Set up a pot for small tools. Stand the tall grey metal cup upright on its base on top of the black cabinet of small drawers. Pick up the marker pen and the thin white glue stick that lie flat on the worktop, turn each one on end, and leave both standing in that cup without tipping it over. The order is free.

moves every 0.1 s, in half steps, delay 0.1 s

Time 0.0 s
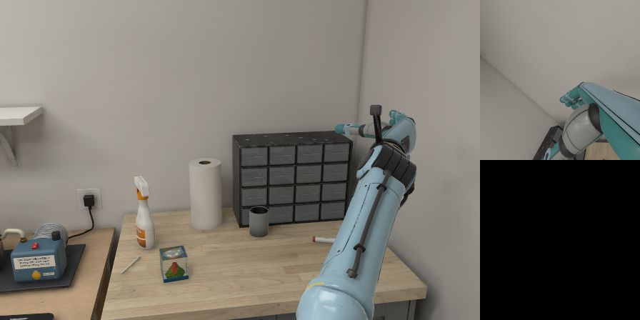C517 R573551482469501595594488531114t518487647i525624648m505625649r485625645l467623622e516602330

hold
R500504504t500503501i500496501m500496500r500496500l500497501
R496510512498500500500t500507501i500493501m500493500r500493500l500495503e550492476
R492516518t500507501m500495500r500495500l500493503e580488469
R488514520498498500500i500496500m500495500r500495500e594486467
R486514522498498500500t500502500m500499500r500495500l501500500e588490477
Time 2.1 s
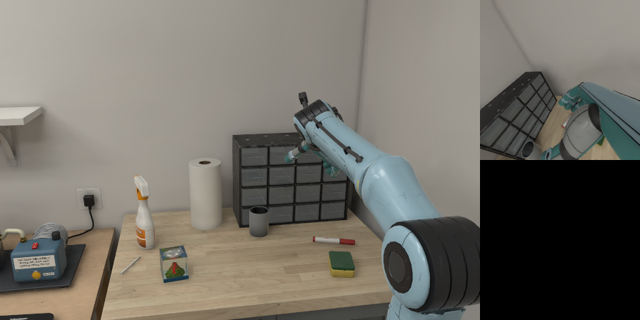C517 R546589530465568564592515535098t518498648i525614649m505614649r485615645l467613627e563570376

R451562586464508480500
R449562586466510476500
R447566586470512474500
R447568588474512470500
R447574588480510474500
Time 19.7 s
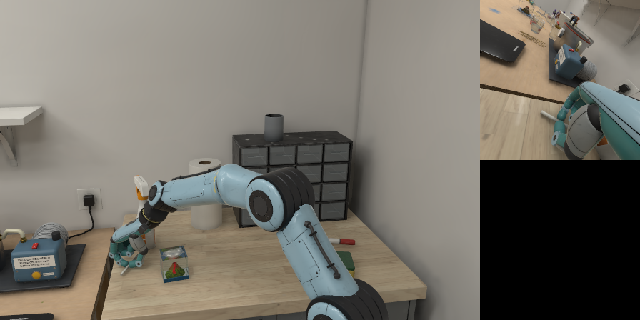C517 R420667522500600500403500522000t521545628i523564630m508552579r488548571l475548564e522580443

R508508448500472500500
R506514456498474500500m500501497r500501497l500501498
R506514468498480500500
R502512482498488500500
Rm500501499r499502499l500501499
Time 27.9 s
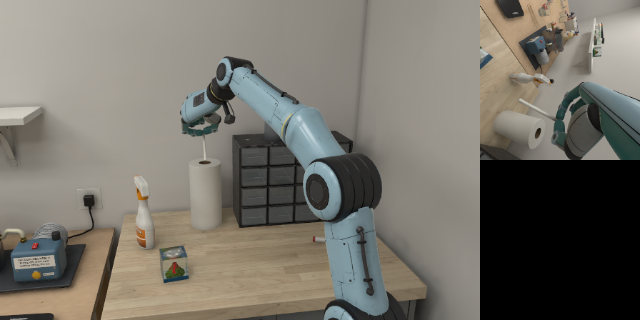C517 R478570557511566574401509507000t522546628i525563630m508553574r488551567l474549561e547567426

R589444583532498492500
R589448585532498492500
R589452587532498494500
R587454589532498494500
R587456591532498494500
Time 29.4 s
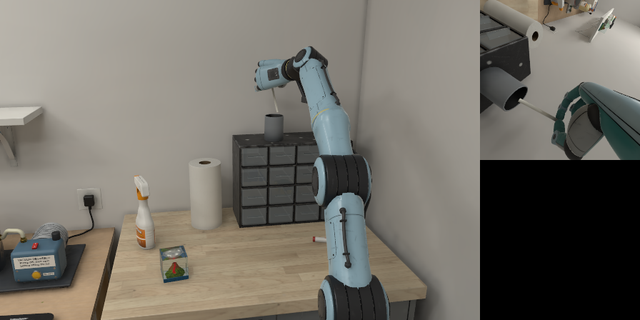C517 R528546614511520597401515508000t522546628i525563630m508553574r488551567l474549561e554578462

R500498500
Ri502491494
hold
R500502500498500498500t502508496i502493495
R504506500496500494500t501507497i501494496
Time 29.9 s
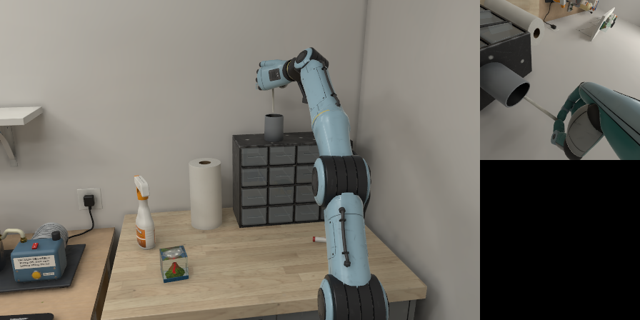C517 R528546614511520597402516508000t523546628i523564630m508553574r488551567l474549561e554578462

R502518502492500490500t501505498i501495497
R498536506490500488500t500505498i500496497
R494556508488500488500t500504498i501496498
R492570510488498488500
R490574508488498488500t500503498i501496498m500500501
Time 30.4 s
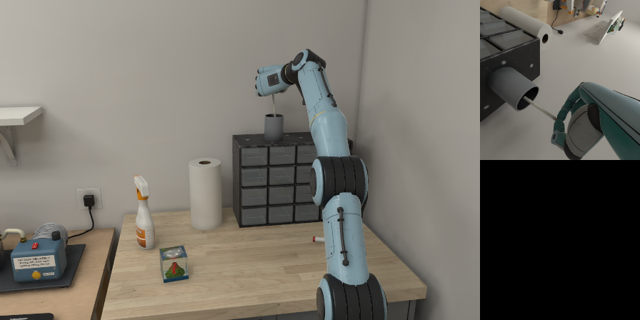C517 R528555616513526596403524506000t522546628i522564630m508553574r488551567l474549561e554579464

R490568508488498488500i500497498m500500502r500500501l501500501
R490560508488500488500t500503499r500499501
R492550510488500488500m500500502
R492536508490500490500r500499501l500499501
hold
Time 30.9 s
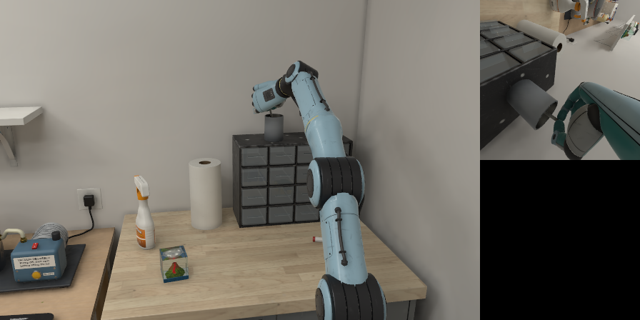C517 R526568617515532594406533503000t522546628i522564630m508553577r488550568l474549562e552580466

Rm500500501
R500500500498500500500l501500501
Rr499500501
Rm500500501
hold
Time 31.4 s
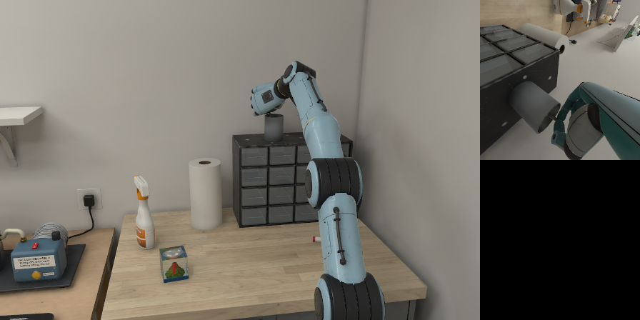C517 R526569618515533593406534503000t522546628i522564630m508553578r488550570l474549563e552581467

R500500500t500501499i500498499
R500502500t500499500i500499500m500500499r500500499
Ri500501500
hold
Rt500499500i500502500
Rt500497500i500504500m500500502r500499502l500499501
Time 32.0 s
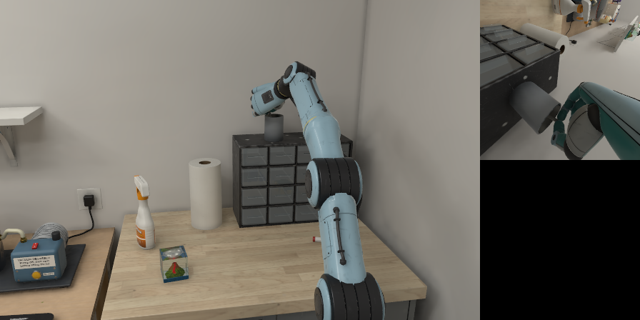C517 R526569618515533593406534503000t522545628i522565630m508553577r488550569l474549563e552581467

R500496500t499494500i499507500m500499506r500500504l500499502
R500488498t499491500i499509500m500500505r500500504
R498474494t499490500i499510500m500500507r500500504l500500502
R498460488t499489500i499510500m500500506l500500502
R494454472t499493500i499507500r500500502
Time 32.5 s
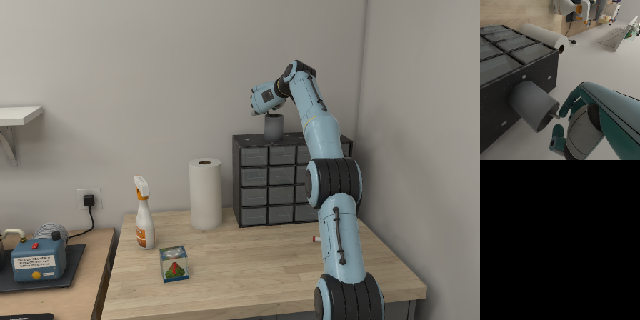C517 R525566617515533593406534503013t521534628i521577630m508552585r488549574l474547566e551581468

R492460450i499504500r500500502l501500502
R492472430500502502500r500500502l501500502
R499484418498504504500
R511502412496508510500r500499501l500500502
R523518408492516516500r500499501
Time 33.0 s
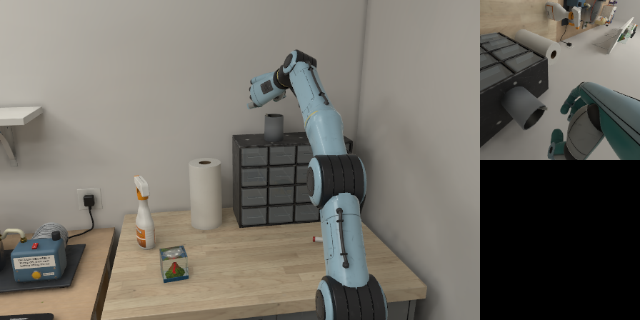C517 R525560603516534593405532505021t520529628i520583630m508552588r488549577l474547569e552574453

R533528410488522524500r500499501
R537536422486528528500l501499501
R538542438484530532500
R538544448484530532500
R540546454484530532500
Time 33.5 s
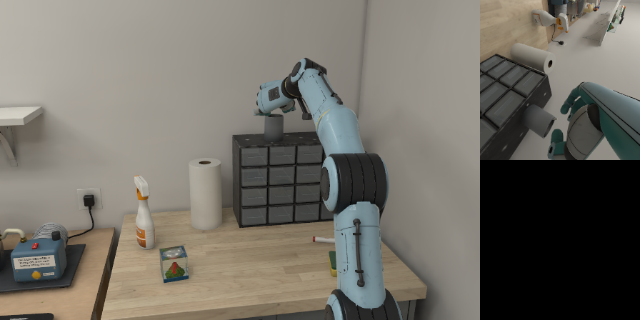C517 R532567587524545586403515519021t520529628i520583630m508552588r488548578l475546571e555568431

R540548460484530530500
R542550464484530530500
R542552468484530530500
R544554468486530532500
R544554470486530532500
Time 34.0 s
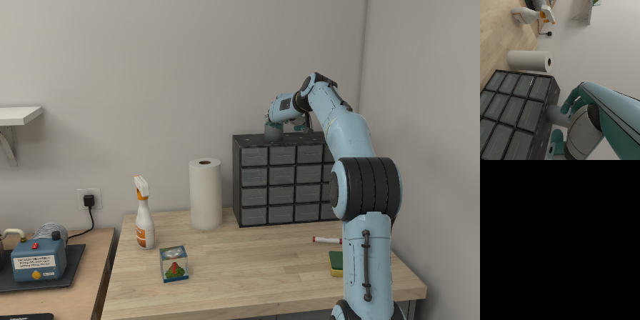C517 R542579579530561573408496540021t520529628i520583630m508552588r488548578l475546571e556567420

R544556474486530532500
R544558476484530530500
R546558478484530530500
R546556478484530530500
R546558480484532530500e502492486
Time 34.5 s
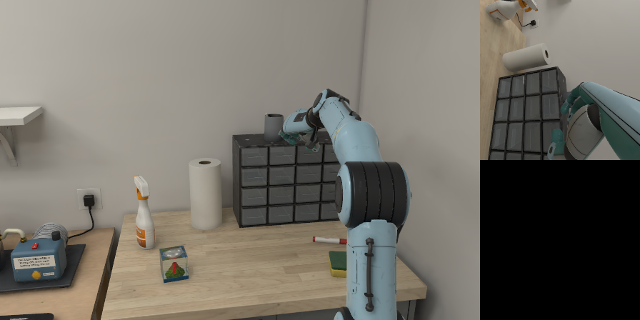C517 R552593572527577557425480563021t520529628i520583630m508552588r488548578l475546571e557567415

R546560484486532530500
R546562484486532530500
R548562484486530532500
R546562484486530532500
R546562486484530532500
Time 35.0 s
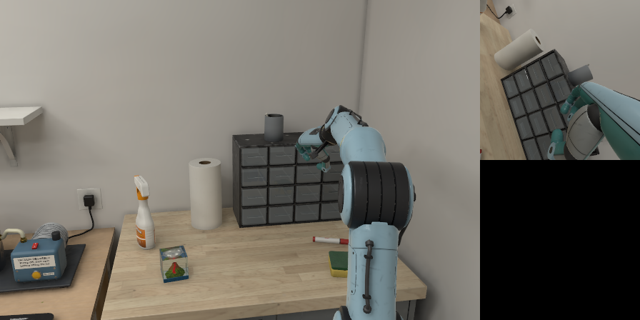C517 R562607568519589543447473580021t520529628i520583630m508552588r488548578l475546571e557567413

R546564488484530530500
R546566488484530530500
R546566490486530530500
R546566490486530530500
R546566490486530530500
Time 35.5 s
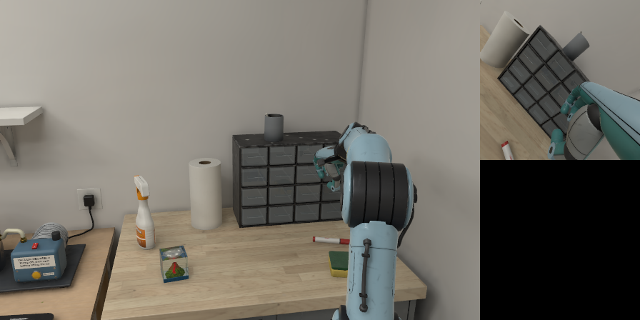C517 R571620565506595530471473592021t520529628i520583630m508552588r488548578l475546571e558567415

R546568492484530530500
R544568492484530530500
R542570492486530530500
R542572492486530530500
R544578492486530530500
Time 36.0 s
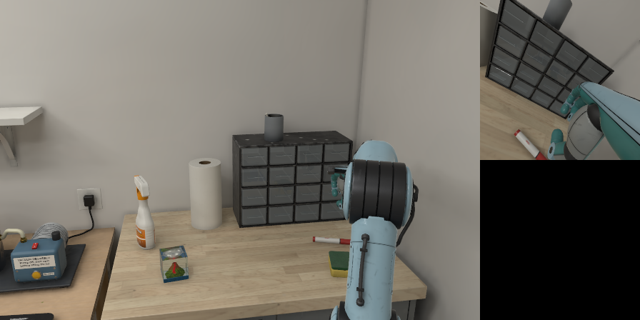C517 R580635563489597520498480598021t520529628i520583630m508552588r488548578l475546571e560568420

R544584494486528528500
R540586494488524524500
R532584494492518518500
R522576496494512510500
R514556498498506504500
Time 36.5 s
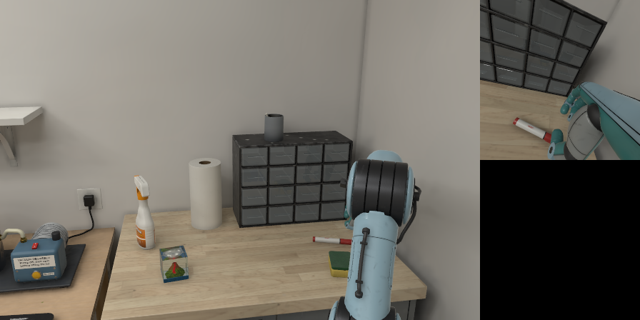C517 R587653561474595514519491598021t520529628i520583630m508552588r488548578l475546571e564570426

hold
hold
hold
hold
R500520498
R500540498
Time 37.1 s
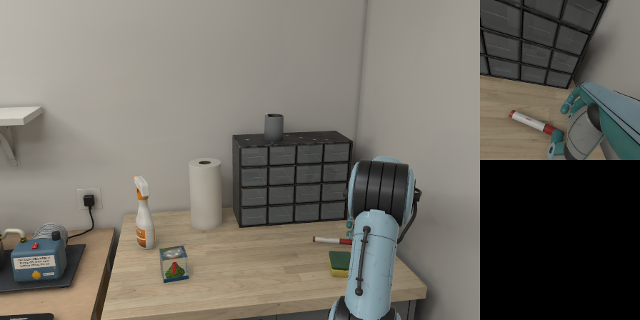C517 R589659561473595514521491597021t520529628i520583630m508552588r488548578l475546571e565571428

R500554500
R500548502
R500536500
R500524500
hold
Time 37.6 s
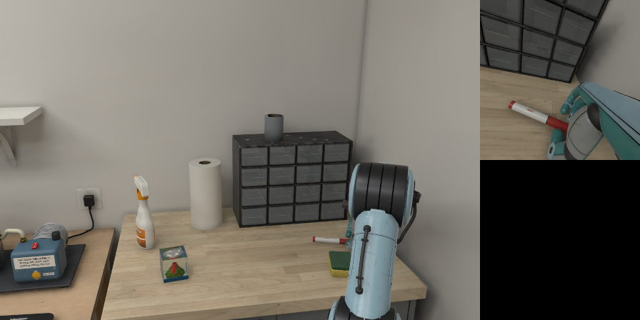C517 R589668561473595514521492597021t520529628i520583630m508552588r488548578l475546571e566573431

hold
hold
Rt500504500i500496500
Rt500505500i500495500
Ri501495500
Ri501495500
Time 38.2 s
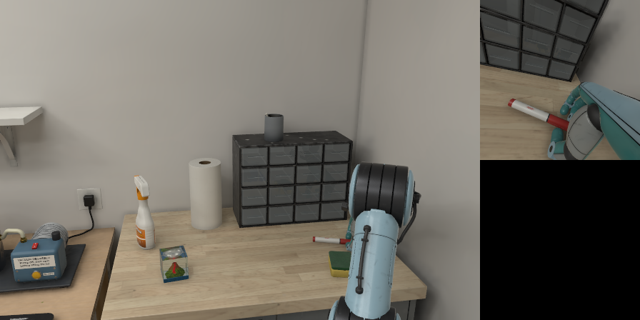C517 R589669561473595514521492597016t521532628i520579630m508552588r488548578l475546571e566573431

Ri501495500
Rt500502500i500495500
Rt500503501i500495500
Rt500504501i500495500
Rt500504501i501495500
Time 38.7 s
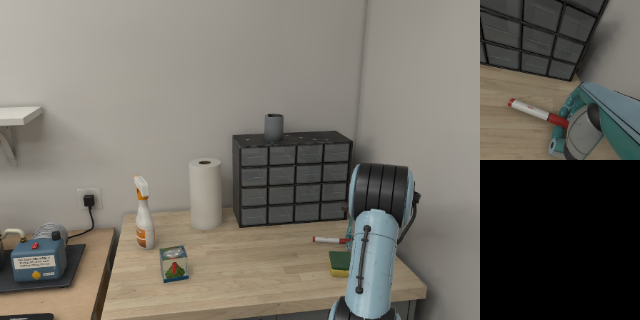C517 R589669561473595514521492597009t521535628i521572630m508552588r488548578l475546571e566573431

Rt500501499i501498498
Rt500506497i501494496m500500497r500500497l500501498
Rt501510495i502490494m500500496l501500497
R500498500t501511495m500500496r500500496l501501497
R500494500t501508497i501492497m500500496r500500497l501501497
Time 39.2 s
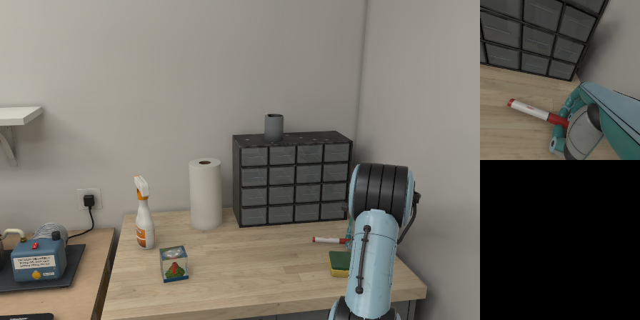C517 R589669561473595514521492597006t521537627i522569629m508552584r488548575l475547568e566573431

R500486500t500504499i500495499m500500496r500500497l501501497
R500478500m500500496r500500497l500500497
R500474500i501495497m500500496r500501497l500500497
R500470500i501494497m500500496r500501497
R500474500m500500497r500501497l500501497
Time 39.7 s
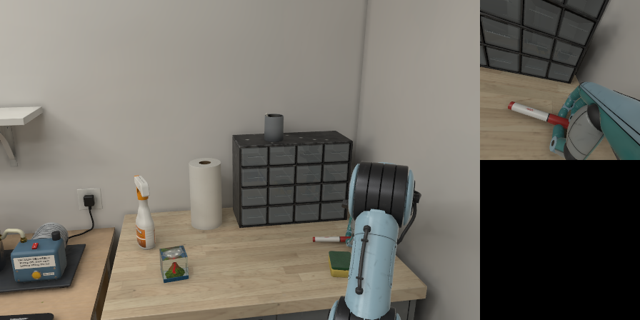C517 R589665561473595514521491597007t521537628i521570630m508552577r488549570l475548563e565572429

R500482500m500501497r500501497
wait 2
Rr499502499l500501499
hold
R498486498
R496458496
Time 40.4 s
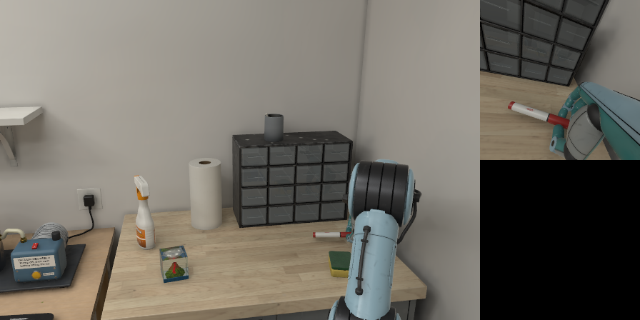C517 R589663561473595514521492597007t521537628i521570630m508553575r488551567l474550560e565572429

R494426490502496496500
R490398484504494490500
R484382480508488484500
R478372478512484478500
R476370478514478472500t501505498
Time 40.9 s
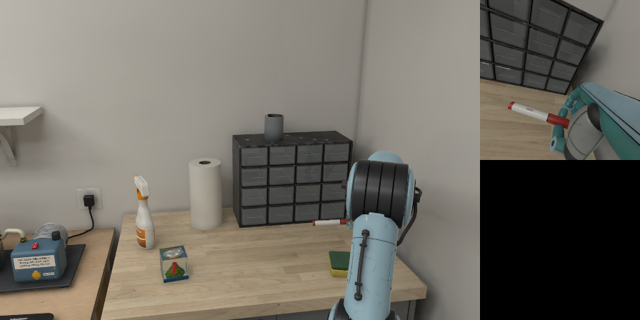C517 R587645559479596516516487598007t521537628i521570630m508553575r488551567l474550560e561568419

R472370480516476468500
R470370482516476466500
R468372484516476466500
R468372488516474466500
R464374490516474466500
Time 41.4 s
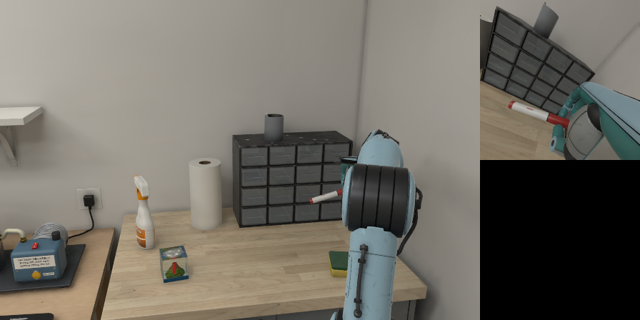C517 R582616555499597526494474596007t521537628i521570630m508553575r488551567l474550560e556566406

R462374494518474466500
R460376498518474466500t500506497i501494497
R458378504518474466500t501507497i502492496
R456378508518476466500t501509497i502491496
R454380514518476466500t501509496i502490495
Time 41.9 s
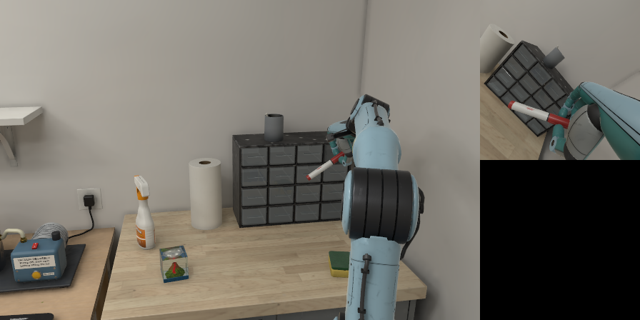C517 R574589555517590540467467588007t521537628i522570630m508553575r488551567l474550560e555565401

R452382520518474466500t501511495i501490494
R450386528518474466500i501489494
R446390534518474466500i502489494
R444398544518474466500
R442402552518474466500
